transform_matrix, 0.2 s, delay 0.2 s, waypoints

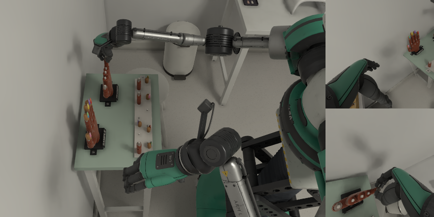R 697 -324 180, -1 -4 -100, 75 -66 2, 10, tips 15 33 123, 24 56 125, 6 61 125, -10 43 56, -22 42 51. L 479 218 374, 0 0 -100, -100 0 0, 96, tips 15 12 123, 21 -106 124, 4 -106 125, -13 -107 122, -28 -104 102. Base. Camera 494 484 1023, -3 -58 -82, -100 -5 7
right matrix: 0.658 0.753 -0.010 0.697 0.752 -0.657 -0.040 -0.324 -0.036 0.019 -0.999 0.180; gripper: 0.010; thumb: 0.015 0.033 0.123; index: 0.024 0.056 0.125; middle: 0.006 0.061 0.125; ring: -0.010 0.043 0.056; little: -0.022 0.042 0.051
left matrix: 0.000 -1.000 0.000 0.479 -1.000 0.000 -0.002 0.218 0.002 0.000 -1.000 0.374; gripper: 0.096; thumb: 0.015 0.012 0.123; index: 0.021 -0.106 0.124; middle: 0.004 -0.106 0.125; ring: -0.013 -0.107 0.122; little: -0.028 -0.104 0.102
base: 0.000 0.000 0.000

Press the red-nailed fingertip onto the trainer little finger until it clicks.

right matrix: 0.521 0.853 -0.002 0.687 0.853 -0.521 -0.037 -0.315 -0.032 0.018 -0.999 0.220; gripper: 0.028; thumb: 0.015 0.024 0.124; index: 0.024 0.068 0.125; middle: 0.006 0.068 0.125; ring: -0.010 0.041 0.062; little: -0.022 0.040 0.055
left matrix: 0.000 -1.000 0.000 0.478 -1.000 0.000 0.000 0.218 0.000 0.000 -1.000 0.374
